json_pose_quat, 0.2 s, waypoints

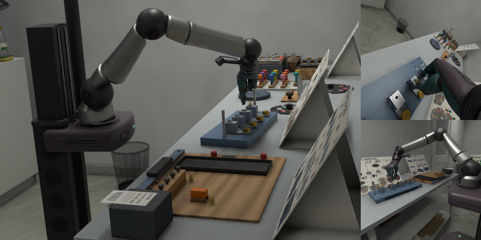R 552 184 116, -1 6 -100, -19 98 7, 0, tips 15 36 124, 16 58 126, 7 45 63, -10 43 56, -22 41 51. Base. Camera 717 -1793 568, -19 95 -25, 98 18 -6
{"arm": {"position": [0.552, 0.184, 0.116], "rotation": [0.004, 0.093, -0.995, -0.032], "gripper": 0.000, "thumb": [0.015, 0.036, 0.124], "index": [0.016, 0.058, 0.126], "middle": [0.007, 0.045, 0.063], "ring": [-0.010, 0.043, 0.056], "little": [-0.022, 0.041, 0.051]}, "base": [0.000, 0.000, 0.000]}

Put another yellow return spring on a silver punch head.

{"arm": {"position": [0.551, 0.203, 0.102], "rotation": [0.006, 0.137, -0.990, -0.032], "thumb": [0.016, 0.049, 0.120], "index": [0.018, 0.047, 0.121], "middle": [0.007, 0.045, 0.062], "ring": [-0.010, 0.044, 0.055], "little": [-0.021, 0.041, 0.051]}}
